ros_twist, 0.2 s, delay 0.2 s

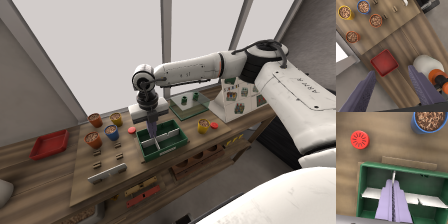R 447 -90 849, 0 0 -100, 4 -100 0, 2. L 537 298 1118, 0 0 -100, -91 41 0, 70. Base. Camera 147 -33 1245, 69 -29 -66, -39 -92 0

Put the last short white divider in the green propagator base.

right_twist: {linear: {x: 0.000, y: 0.000, z: 0.034}, angular: {x: 0.00, y: 0.00, z: 0.00}}
right_gripper: {position: 0.022}
left_twist: {linear: {x: 0.000, y: 0.000, z: 0.000}, angular: {x: 0.00, y: 0.00, z: 0.00}}
left_gripper: {position: 0.070}
cmd_vel: {linear: {x: 0.000, y: 0.000}, angular: {z: 0.00}}
